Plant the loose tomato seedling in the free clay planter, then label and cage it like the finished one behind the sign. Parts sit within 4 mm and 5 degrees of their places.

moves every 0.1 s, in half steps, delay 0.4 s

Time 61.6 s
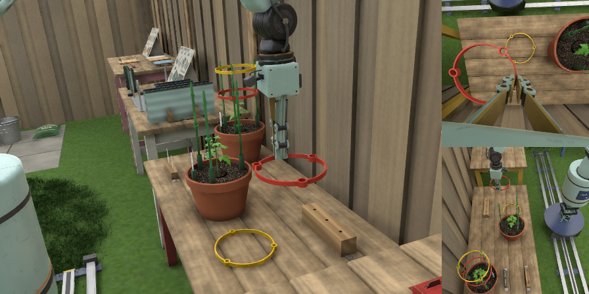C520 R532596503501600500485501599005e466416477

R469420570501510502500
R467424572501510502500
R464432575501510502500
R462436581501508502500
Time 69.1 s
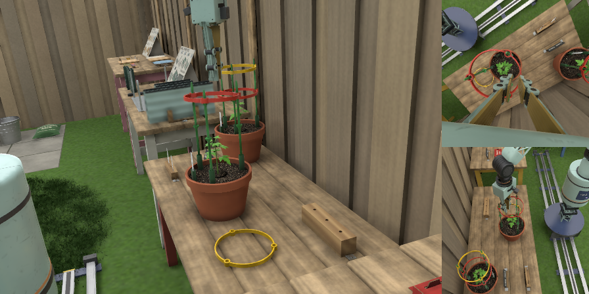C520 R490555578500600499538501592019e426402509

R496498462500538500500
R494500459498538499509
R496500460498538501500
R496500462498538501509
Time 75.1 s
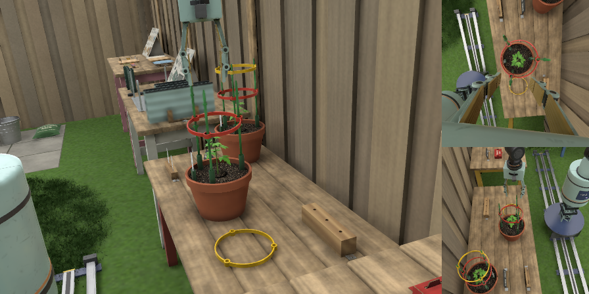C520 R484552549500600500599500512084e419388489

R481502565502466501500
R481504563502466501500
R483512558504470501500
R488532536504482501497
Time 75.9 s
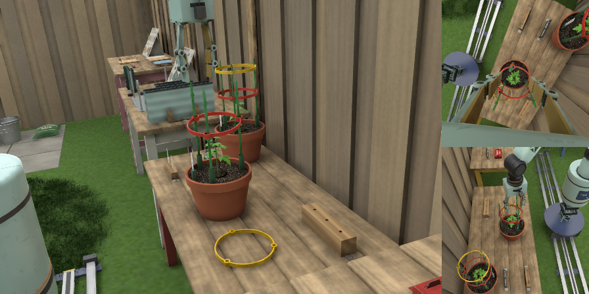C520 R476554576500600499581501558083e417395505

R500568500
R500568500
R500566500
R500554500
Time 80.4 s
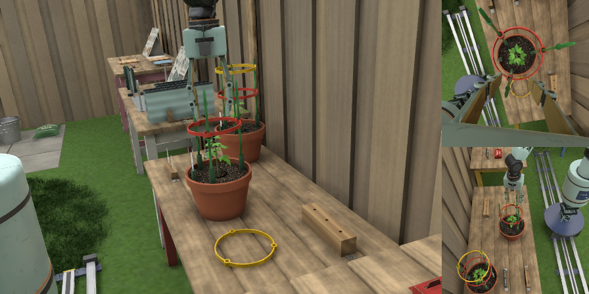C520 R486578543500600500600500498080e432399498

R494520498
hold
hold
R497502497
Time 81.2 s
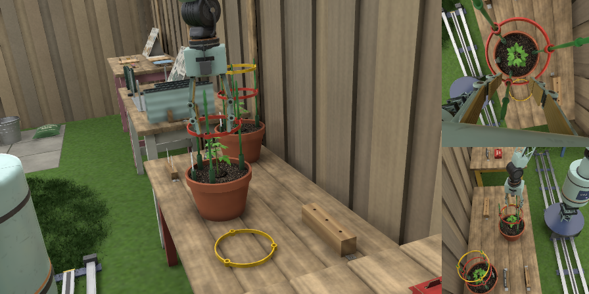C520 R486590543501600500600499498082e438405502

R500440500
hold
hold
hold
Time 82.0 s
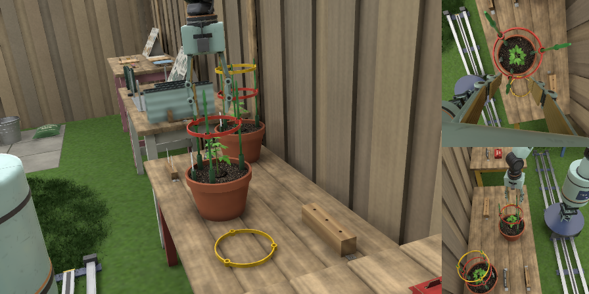C520 R486574543500600500600500498080e430396495

R498420499
R499430502
R499438502
R497444503499498502500
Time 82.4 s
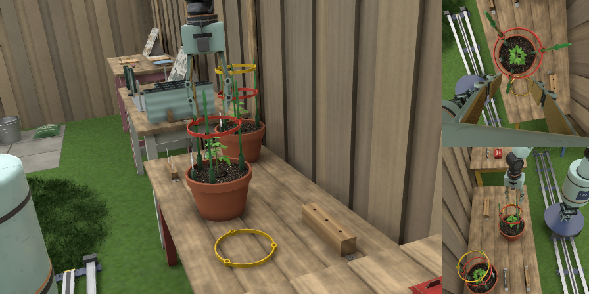C520 R486572543500600500600500498080e429396495

R493466525499486502500
R487488550499472502500
R481502565498464499500
R478504567498462499500
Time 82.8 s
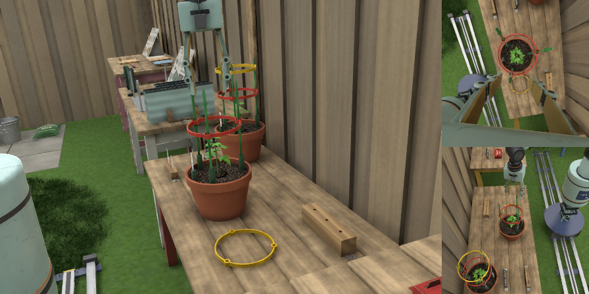C520 R485556543501600500600499498080e421389488

R478500567500462500500
R480502567502462501500
R479502565502462501500
R479502565502464501500
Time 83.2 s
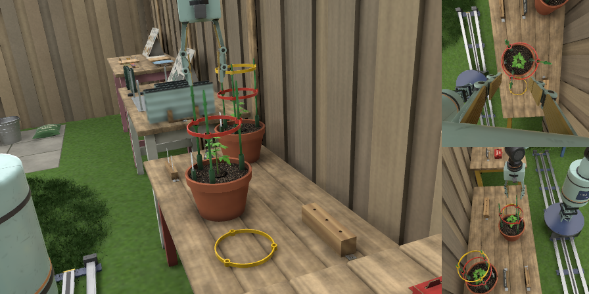C520 R483552551500600500599500515080e418389491

R482506559502468501500
R484516552504472501500
R489540532504482501500
R496560514
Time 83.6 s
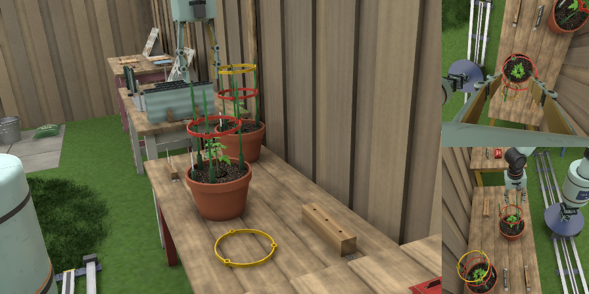C520 R478552565500600499591500543080e417392500

R501572502
R502574499
R499572498
R501572498
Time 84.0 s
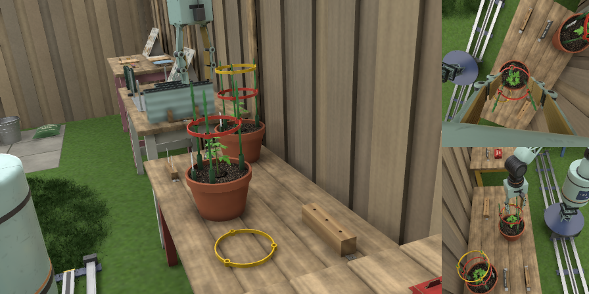C520 R475556576500600499580501560080e417396507

R500570500
R500570500
R498558499
R498544499
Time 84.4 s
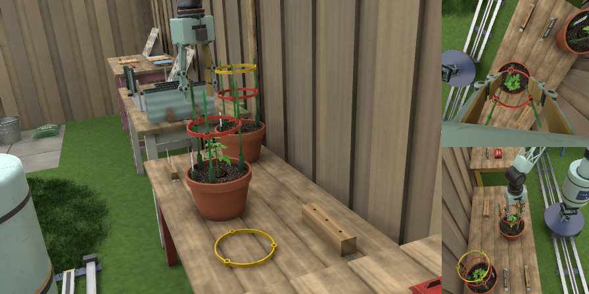C520 R475572576500600500580500560080e422403513

R498534499
R498530501
R498518499
hold
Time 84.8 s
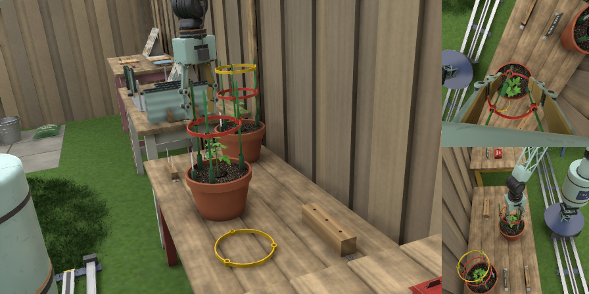C520 R475586576500600500580500560080e427410519

hold
R498500499
R498480499
R499452498
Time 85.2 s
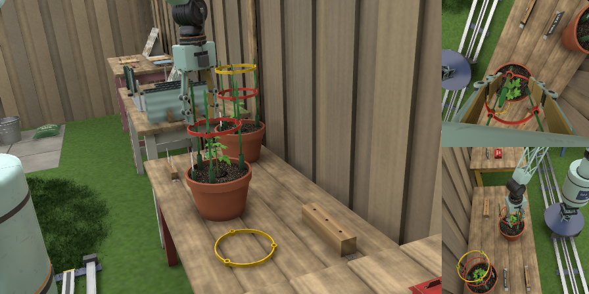C520 R475590576500600500580499560081e429412521

R501426498
R500412500
R499404502
R500400500
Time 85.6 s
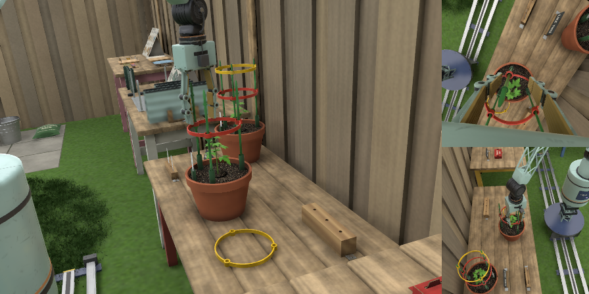C520 R475589576500600500580500560080e428411520

R500404500
R500418500
R503436497498502501500
R510466476498514501500
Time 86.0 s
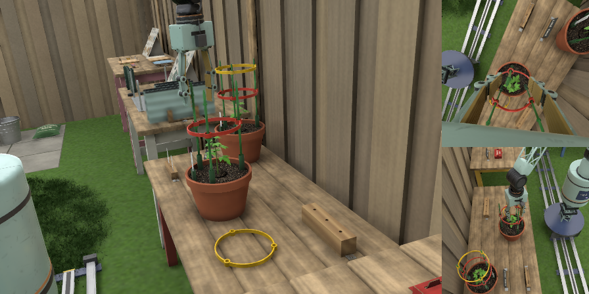C520 R475571576501600501580499560080e421402512

R517490453499528502500
R523502438499534502500
R524502434500536500500
R524500434498536499500
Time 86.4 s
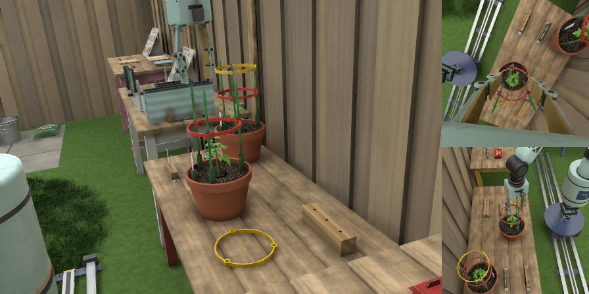C520 R475553576501600501580499559080e416394505

R524498434498536499500
R523500436498536501500
R523502436498536501500
R520506439498532499500
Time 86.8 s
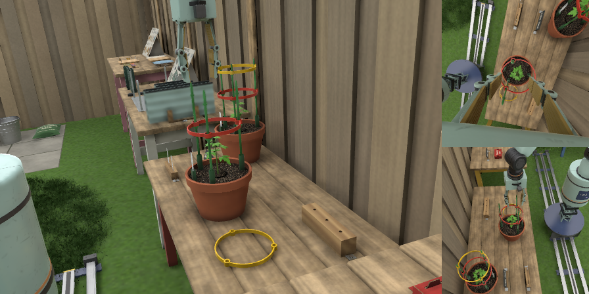C520 R479552564500600501592500540080e417391498

R518516449498526499500
R513536468496516499500
R505556487
R500568500
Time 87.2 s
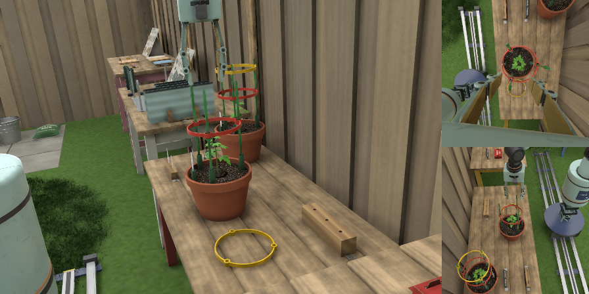C520 R484552551499600501599500514080e419389490

R500570500
R500570500
R498570499
R498568499
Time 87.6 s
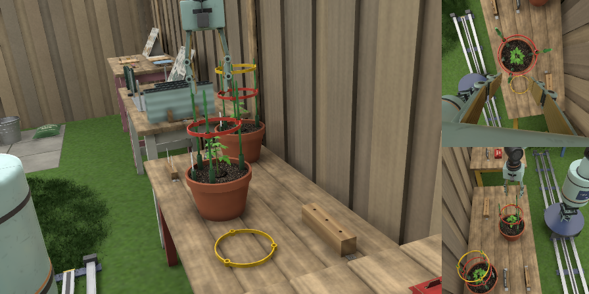C520 R487559543499600500600501501080e423390489

R500568500
R500562500
R500554500
R498542499
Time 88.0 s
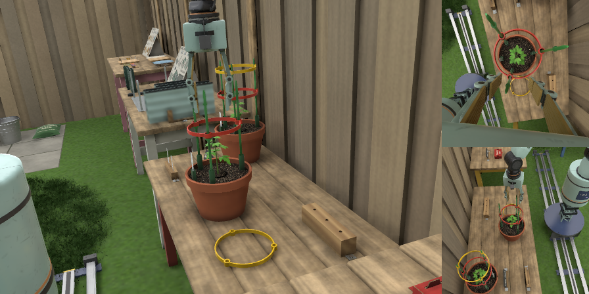C520 R486574543499600499600501501080e431397496

R499532498
R497518497
hold
R499518498500500500500
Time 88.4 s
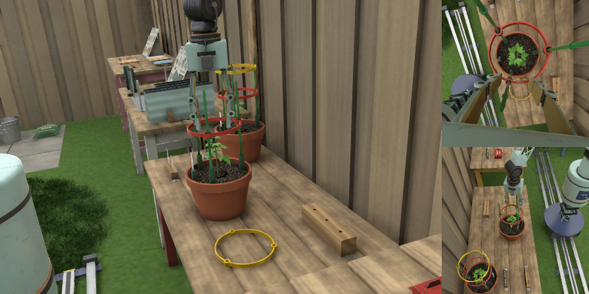C520 R486587543499600499600501501080e437404502

hold
hold
R499500498
R499482498
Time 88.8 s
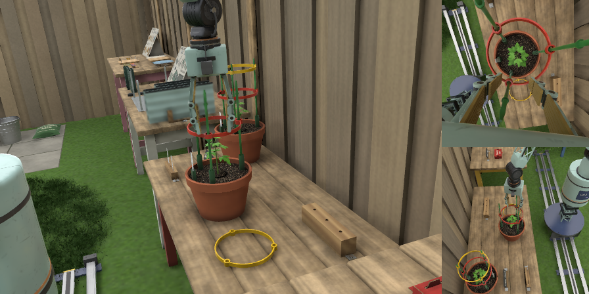C520 R486590543500600500600500501082e438405502

R498454499
R499426502
R500412500
R500442500
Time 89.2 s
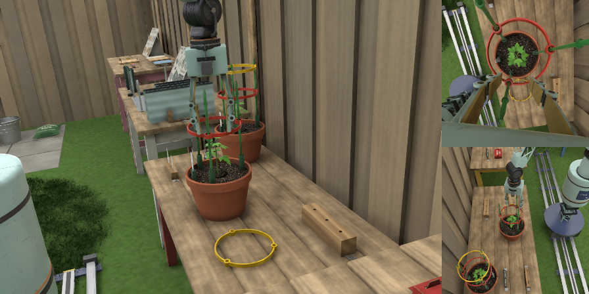C520 R486590543500600500600500501080e438405502

R500478500
hold
hold
hold
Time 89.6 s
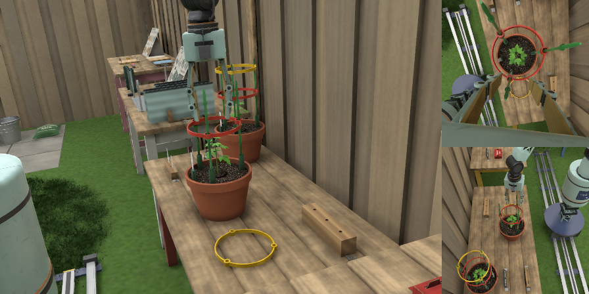C520 R486576543501600500600499501080e431398496

hold
R500468500
R500436500
R499422498
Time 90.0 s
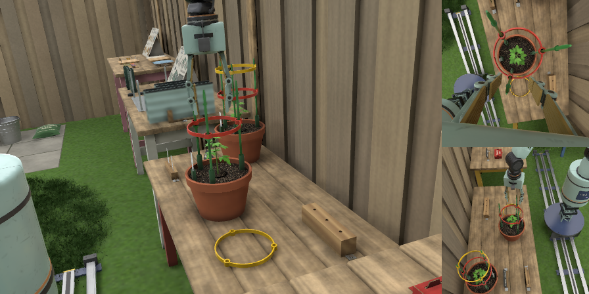C520 R486574543500600500600500501080e430397495

R500432500
R502438501
R499442504499498502500
R491466525499486502500
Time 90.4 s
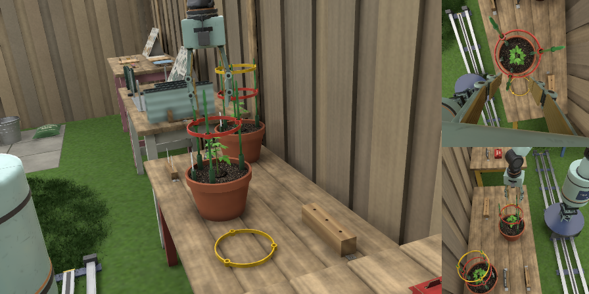C520 R486567543500600500600500501080e427393493

R483490549499472502500
R479502565498464499500
R480502567498464499500
R476500568500462500500
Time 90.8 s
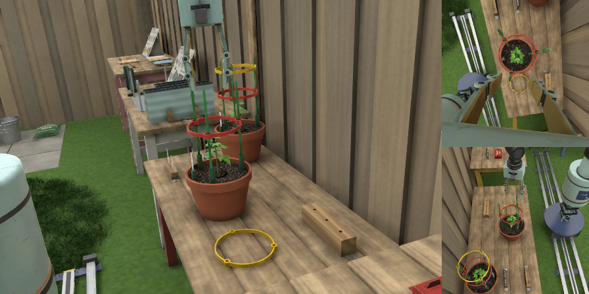C520 R486553543500600500600500502080e420388487

R478502567502462501500
R479502565502464501500
R479502565502464501500
R480508561502466501500
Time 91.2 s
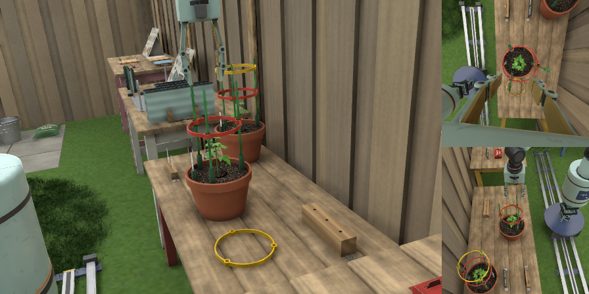C520 R482552555500600499597500524080e418390494

R482516553504472501500
R490540530504484501500
R497558512
R502570501
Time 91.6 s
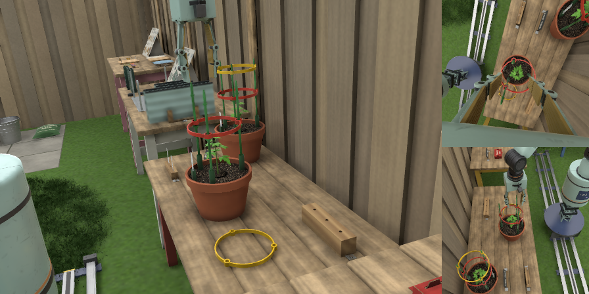C520 R477552569500600498587500550080e416393502

R501572498
R498572499
R500572500
R500570500
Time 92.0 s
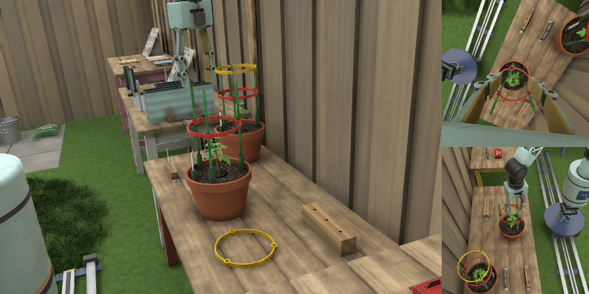C520 R475560576500600499579500561080e418397508

R500568500
R500560500
R500548500
R498536499
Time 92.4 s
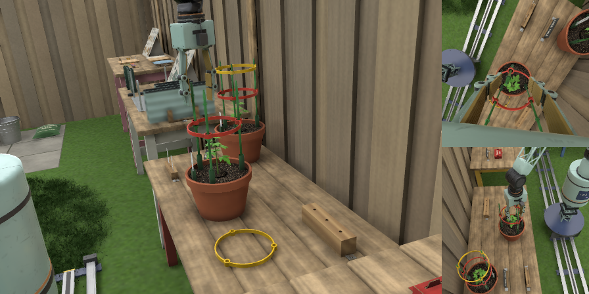C520 R475575576500600500579500561080e424404515

R496530501
R496518499
hold
hold
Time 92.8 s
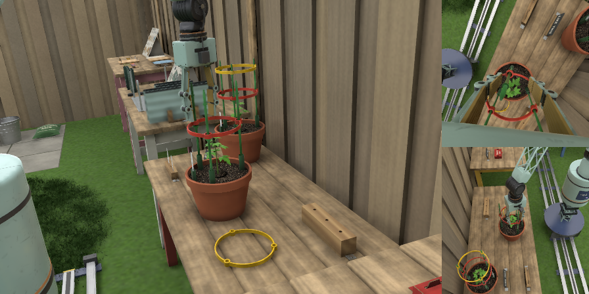C520 R475588576500600500579500561080e428411520

R498496499
R498474499
R498438499
R501406498
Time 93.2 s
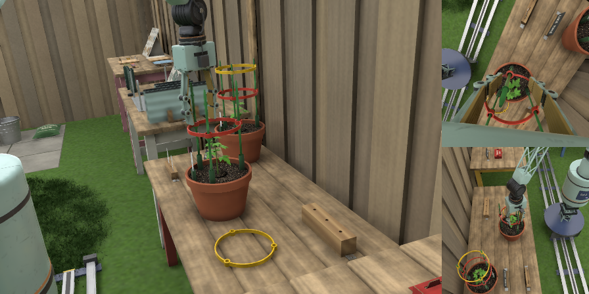C520 R475590576500600500579499561081e428412521

R501392498
R500388500
R499386502
R501388496498502501494
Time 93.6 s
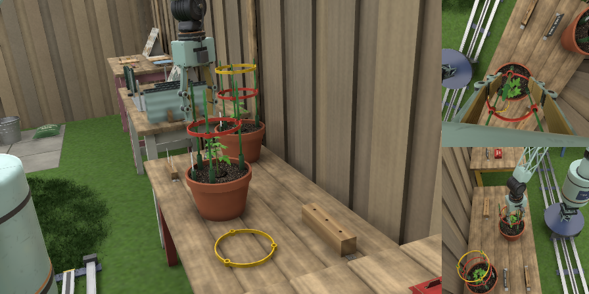C520 R474584576500600500579499561080e426408518

R508406477498506501500
R517430453498510501487
R520466423499514502500
R522496400499516502495
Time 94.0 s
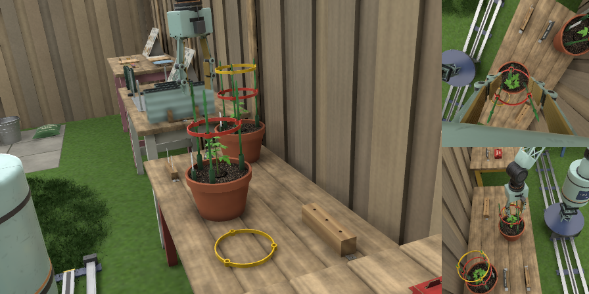C520 R474561576501600501579499561080e418397508

R522524394498518501500
R519542397498518501496
R513560404496516499500
R512568408496516499497
